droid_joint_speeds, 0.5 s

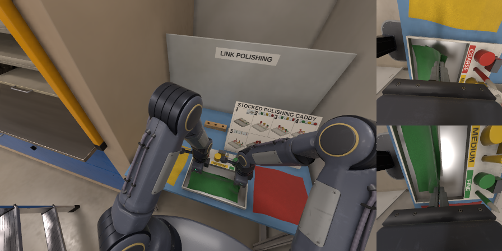R joints -18 47 -4 111 -34 31 -44, 412 -93 73, 0 0 -100, 100 0 0, 3. L joints -36 51 -26 111 2 27 105, 411 94 73, 0 0 -100, 100 0 0, 2. Torso joints 592. Base. Camera 49 26 786, 65 22 -73, 32 -95 0

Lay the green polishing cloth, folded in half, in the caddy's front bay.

[0.06, 0.11, 0.01, -0.13, 0.00, 0.00, -0.05, 1.00, 0.08, 0.11, 0.03, -0.14, 0.01, 0.01, -0.03, 1.00, 0.000, 0.000, 0.000, 0.000]
